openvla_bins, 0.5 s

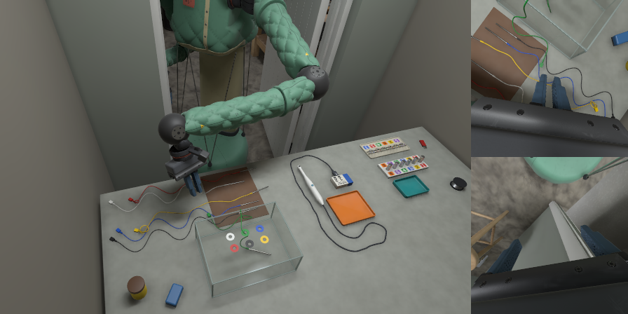R -406 -298 1637, -2 79 61, 98 15 -16, 110. L -123 102 939, 22 86 45, -73 46 -51, 12. Camera 1678, 6 -69 -72

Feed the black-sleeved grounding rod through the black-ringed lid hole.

128 128 128 128 128 128 255 124 129 132 128 127 127 28
